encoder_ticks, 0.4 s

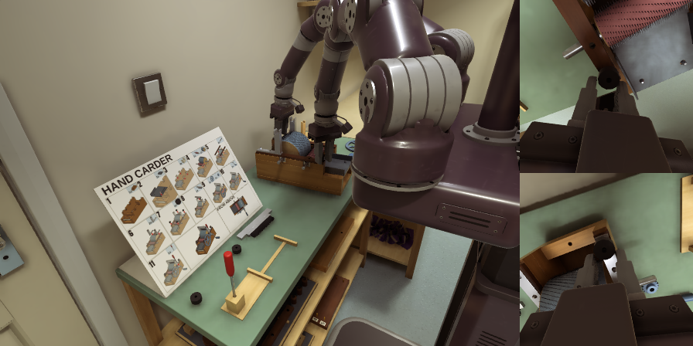R joints 15 60 13 68 0 31 -10, 575 -323 145, 14 -3 -99, -9 -100 2, 27. L joints -55 49 32 62 -1 37 21, 339 -199 138, 1 0 -100, -57 -82 -1, 27. Torso joints 820. Base. Camera -3 625 581, 52 -70 -48, -83 -56 -7
2213,2733,2194,2817,2051,2404,1939,27,1426,2605,2414,2749,2036,2466,2286,27,820,0,0,2048

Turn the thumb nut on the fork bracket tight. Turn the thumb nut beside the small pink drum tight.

2216,2732,2194,2816,2051,2404,1936,27,1423,2607,2413,2747,2036,2468,2289,27,820,0,0,2048
